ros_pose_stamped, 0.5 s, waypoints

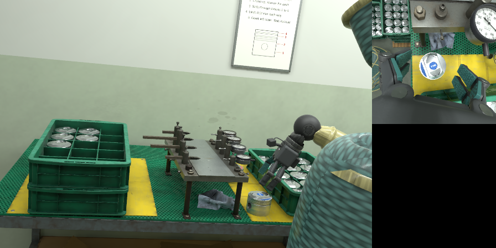R 492 -492 885, 41 22 -88, 48 -88 0, 101. Camera -37 742 1368, 57 -79 -23, -79 -60 11
pose: {position: {x: 0.4919, y: -0.4922, z: 0.8848}, orientation: {x: -0.941, y: -0.238, z: -0.233, w: 0.058}}
gripper: {position: 0.1008}

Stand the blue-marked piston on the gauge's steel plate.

pose: {position: {x: 0.4896, y: -0.4963, z: 0.8507}, orientation: {x: -0.941, y: -0.241, z: -0.232, w: 0.060}}
gripper: {position: 0.0978}
